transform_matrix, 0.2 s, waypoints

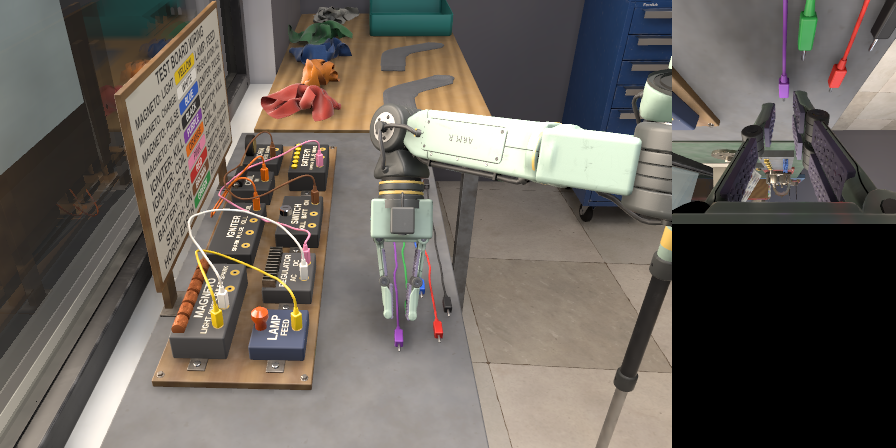R 646 192 55, 0 54 -84, -100 1 0, 18. Base. Camera 697 854 594, 5 -85 -52, -100 -4 -2
matrix: -0.009 -1.000 0.004 0.646 -0.839 0.010 0.544 0.192 -0.544 0.001 -0.839 0.055; gripper: 0.018
base: 0.000 0.000 0.000

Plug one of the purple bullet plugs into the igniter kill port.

matrix: -0.010 -1.000 0.005 0.646 -0.839 0.011 0.544 0.192 -0.544 0.001 -0.839 0.045
